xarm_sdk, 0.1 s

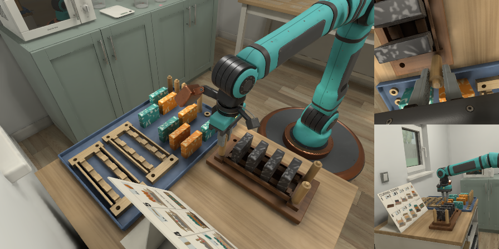R 751 -121 921, 0 0 -100, 100 7 0, 21. Camera 1153 128 1436, -50 -51 -70, -71 71 -1
arm.set_servo_cartesian([750.9, -121.0, 921.1, -179.9, 0.1, 94.1])
arm.set_gripper_position(161)

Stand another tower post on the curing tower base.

arm.set_servo_cartesian([750.6, -120.7, 912.8, -180.0, 0.1, 94.1])
arm.set_gripper_position(0)
